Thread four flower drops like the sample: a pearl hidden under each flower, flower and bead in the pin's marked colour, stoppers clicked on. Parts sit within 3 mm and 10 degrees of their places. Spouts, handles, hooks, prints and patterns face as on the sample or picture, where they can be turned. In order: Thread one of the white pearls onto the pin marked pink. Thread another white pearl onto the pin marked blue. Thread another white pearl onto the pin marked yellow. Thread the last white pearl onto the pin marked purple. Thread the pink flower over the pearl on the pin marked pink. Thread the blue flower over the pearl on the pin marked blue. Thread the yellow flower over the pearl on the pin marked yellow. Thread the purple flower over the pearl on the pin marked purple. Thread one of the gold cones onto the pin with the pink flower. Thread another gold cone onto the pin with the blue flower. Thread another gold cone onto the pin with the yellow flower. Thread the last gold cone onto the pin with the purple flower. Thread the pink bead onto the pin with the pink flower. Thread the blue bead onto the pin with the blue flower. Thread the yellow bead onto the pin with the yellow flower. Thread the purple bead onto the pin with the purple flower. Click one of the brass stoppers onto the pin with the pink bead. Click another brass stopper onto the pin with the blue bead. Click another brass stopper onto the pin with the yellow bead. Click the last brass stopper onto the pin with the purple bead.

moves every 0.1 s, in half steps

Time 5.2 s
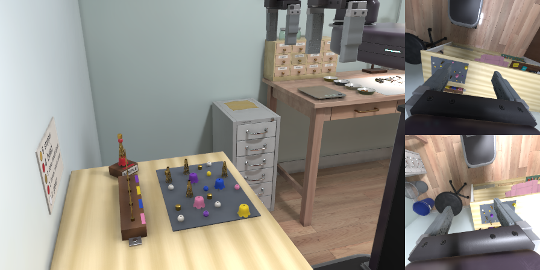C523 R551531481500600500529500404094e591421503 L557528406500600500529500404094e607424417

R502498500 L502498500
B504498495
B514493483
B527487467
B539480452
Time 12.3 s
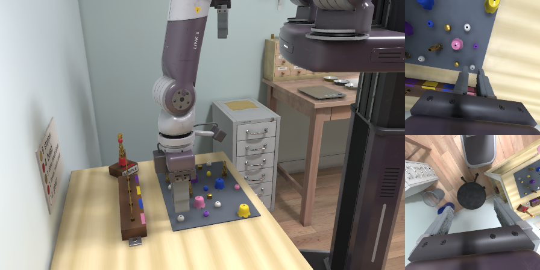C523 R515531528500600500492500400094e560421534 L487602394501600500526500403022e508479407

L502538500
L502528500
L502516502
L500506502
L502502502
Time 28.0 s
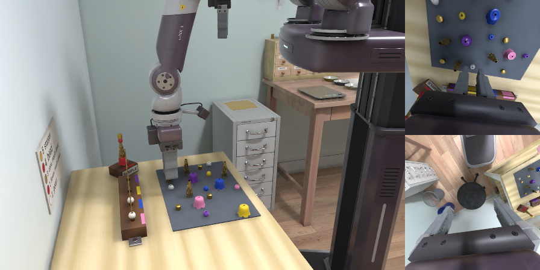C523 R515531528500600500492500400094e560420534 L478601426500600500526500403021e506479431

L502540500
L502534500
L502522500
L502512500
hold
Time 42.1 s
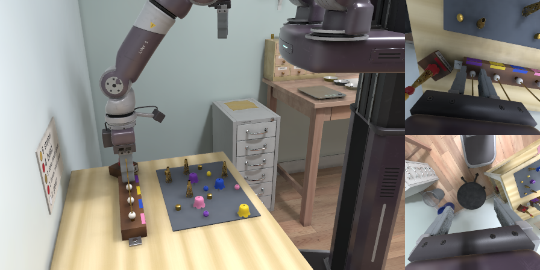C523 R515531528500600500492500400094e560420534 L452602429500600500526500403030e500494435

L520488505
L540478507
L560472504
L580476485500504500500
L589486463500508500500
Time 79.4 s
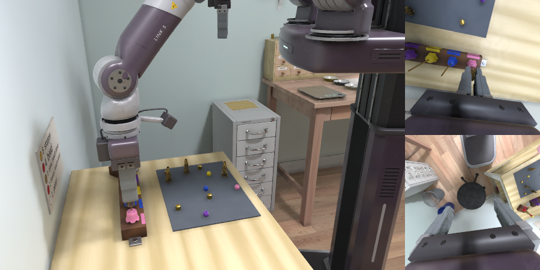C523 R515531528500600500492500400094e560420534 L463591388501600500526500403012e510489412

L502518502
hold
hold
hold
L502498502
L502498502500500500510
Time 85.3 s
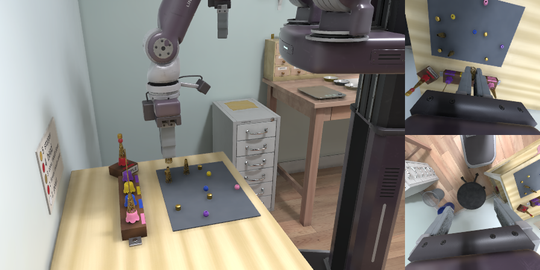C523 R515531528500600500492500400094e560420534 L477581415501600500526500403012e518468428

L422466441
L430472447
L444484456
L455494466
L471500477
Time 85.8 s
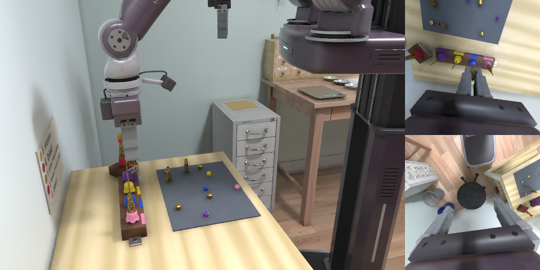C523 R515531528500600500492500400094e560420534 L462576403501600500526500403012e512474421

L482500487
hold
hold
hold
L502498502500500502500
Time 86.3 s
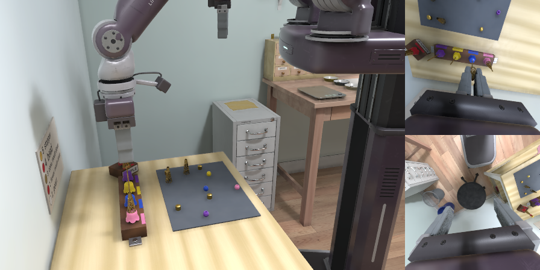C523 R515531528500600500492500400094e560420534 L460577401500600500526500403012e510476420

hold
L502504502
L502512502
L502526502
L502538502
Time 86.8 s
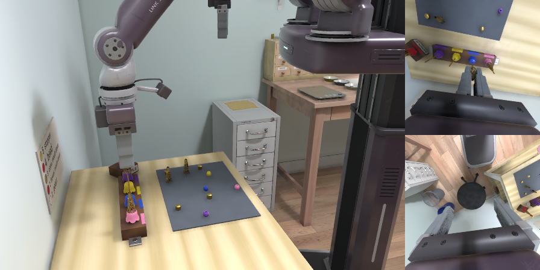C523 R515531528500600500492500400094e560420534 L460581401500600500526500403012e510478420

L502544502
L502546502
L502544500
L502538500
L502528500
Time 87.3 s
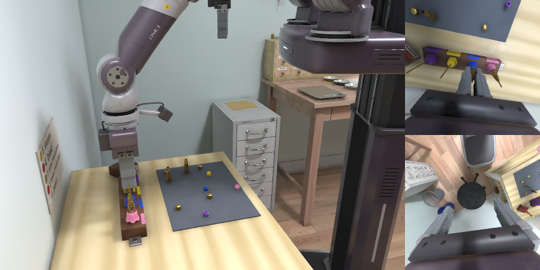C523 R515531528500600500492500400094e560420534 L460591401500600500526500403012e508487419

L502516502
L502506502
hold
hold
L502498502500500500509
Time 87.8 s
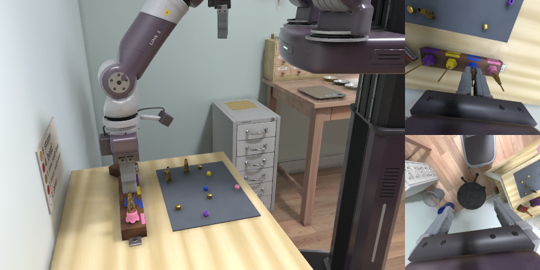C523 R515531528500600500492500400094e560420534 L460594401500600500526500403012e507489419

hold
hold
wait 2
L512496504
L522492507
L539490515
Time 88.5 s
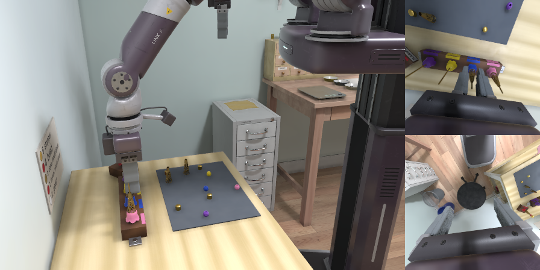C523 R515531528500600500492500400094e560420534 L462594402500600500526500403021e508487420

L549490526e523470515
L546496548e523478527
L535502569e513486538
Re500502500 L527508583e504488546
L523510587
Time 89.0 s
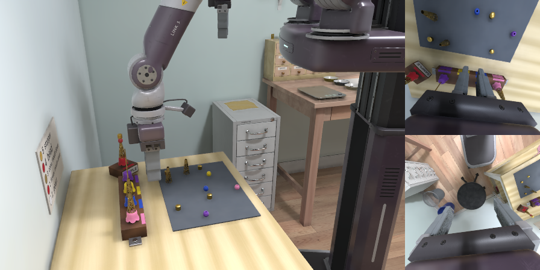C523 R515531528500600500492500400094e559420534 L470593413500600500526500403021e512481427

L523510583
L521508573
L516506559
L516506545
L509502530
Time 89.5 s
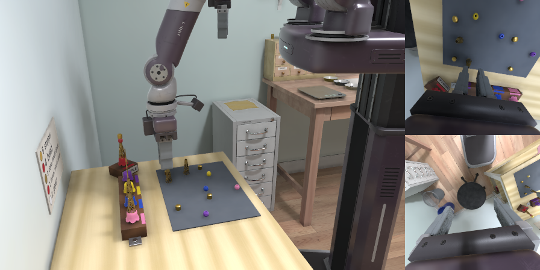C523 R515531528500600500492500400094e560420534 L475596433500600500526500403021e513480437

L505500518
L502500508
hold
L502498500500500500500
hold
hold
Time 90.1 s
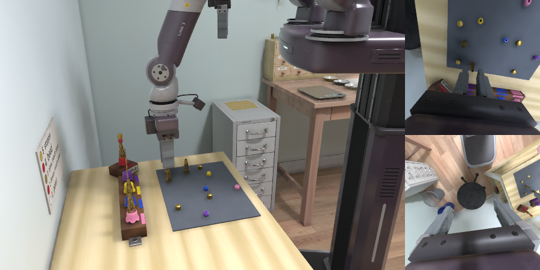C523 R515531528500600500492500400094e560420534 L476597435500600500526500403021e513480439

L502508502
L502520502
L502532500
L500534500
L502528500
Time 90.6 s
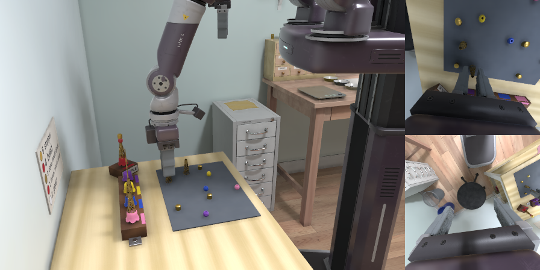C523 R515531528500600500492500400094e560420534 L475604436500600500526500403021e511486439

L502516500
L504506500
hold
hold
L500498500500500500489
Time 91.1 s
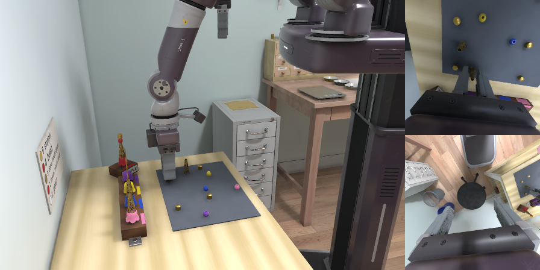C523 R515531528500600500492500400094e560420534 L476605435500600500526500403021e511488439

hold
hold
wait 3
L502488502
L502474500
L496454494
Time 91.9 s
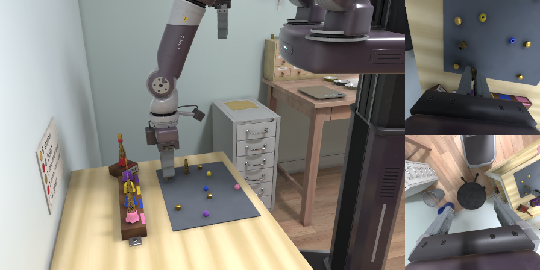C523 R515531528500600500492500400094e560420534 L475603435500600500526500403012e511486439

L487436484
L473424473
L463420461
L456420456
L456426456
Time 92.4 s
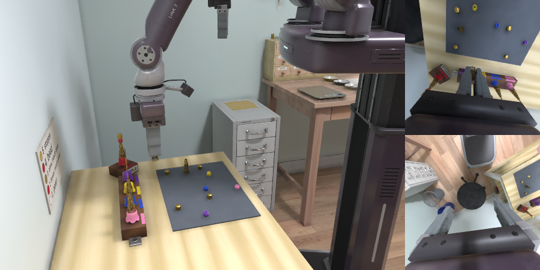C523 R515531528500600500492500400094e560420534 L468584428500600500526500403012e513474434

L456446456
L456464458
L463484461
L469494467
L479500477
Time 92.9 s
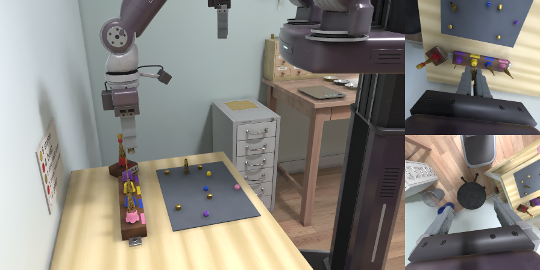C523 R515531528500600500492500400094e560420534 L458576417501600500526500403012e509474429

L488500486
L496498494
hold
L502498502
hold
hold
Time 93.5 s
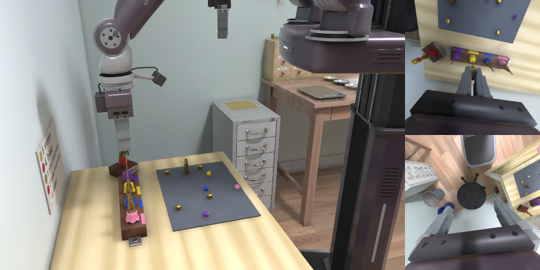C523 R515531528500600500492500400094e560420534 L456577415500600500526500403012e509476428

hold
L502504500
L502512500
L502526500
L502538502
L502544502
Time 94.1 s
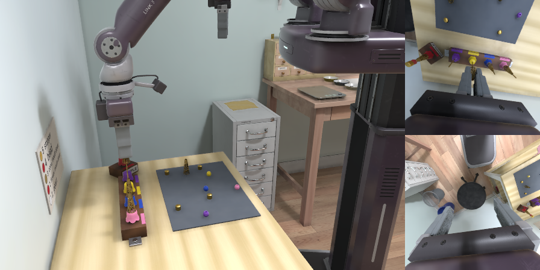C523 R515531528500600500492500400094e560420534 L456582415500600500526500403012e507480428

L502546502
L502544500
L502538500
L502528500
L502518500
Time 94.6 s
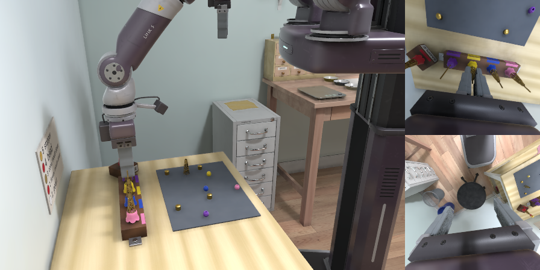C523 R515531528500600500492500400094e560420534 L456593415500600500526500403012e505488427

hold
L502500502
hold
hold
hold
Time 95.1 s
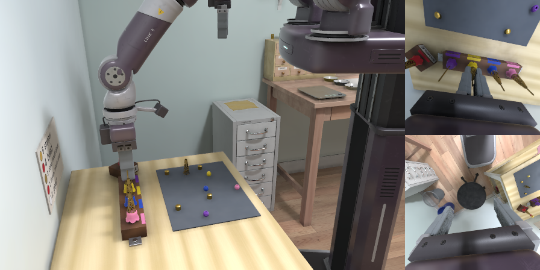C523 R515531528500600500492500400094e560420534 L456594415500600500526500403012e505489427

hold
L502498500500500500510
hold
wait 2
L504496502
L514494503
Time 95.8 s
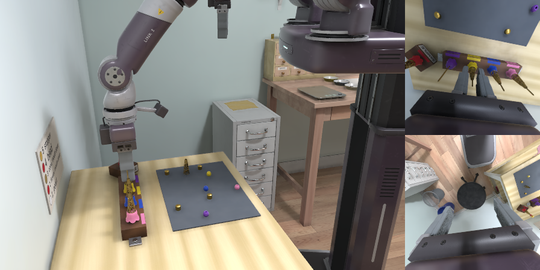C523 R515531528500600500492500400094e560420534 L456594415500600500526500403022e505489427

L528492509
L547490520e524472511
L561490534
L568498554
L567506570
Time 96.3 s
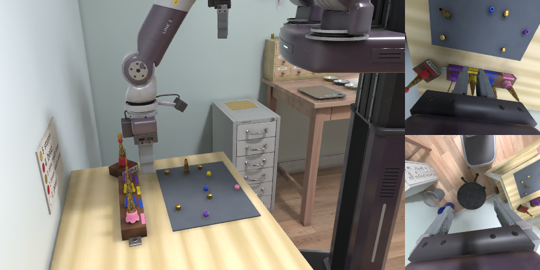C523 R515531528500600500492500400094e560420534 L468593422500600500526500403022e511481431

L565510578
L561510576
L557510570
L548508558
L540506549
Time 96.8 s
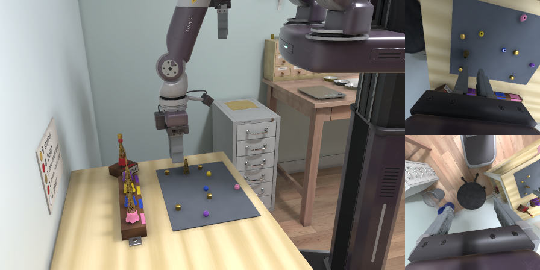C523 R515531528500600500492500400094e560420534 L481596439500600500526500403022e515477442

L529504537
L519502525
L511500514
L506500506
hold
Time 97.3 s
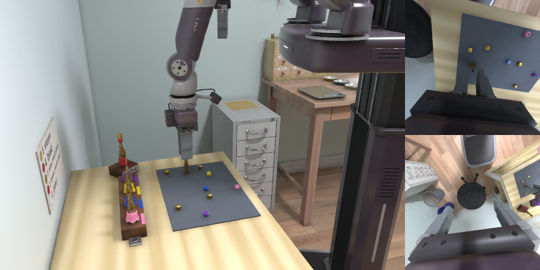C523 R515531528500600500492500400094e559420534 L486597446500600500526500403022e517477446

hold
L502508500
L502520500
L500532500
L500536500
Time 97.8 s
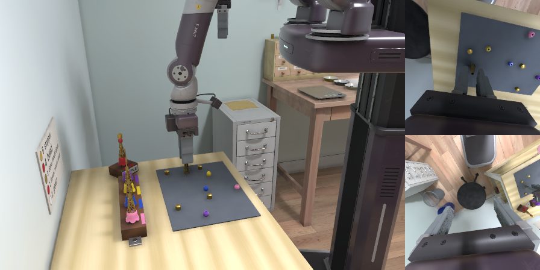C523 R515531528500600500492500400094e560420534 L486601446500600500526500403022e516480446

L502528500
L502516500
L502506500
hold
hold
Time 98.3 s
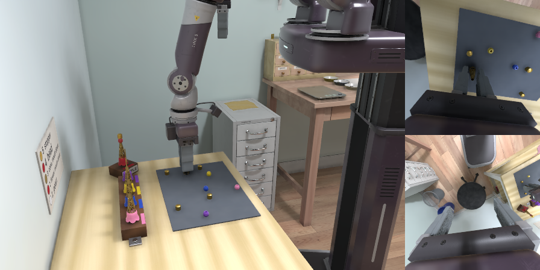C523 R515531528500600500492500400094e560420534 L486605446500600500526500403022e514484446

L502498500500500500488
hold
hold
hold
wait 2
L500486500
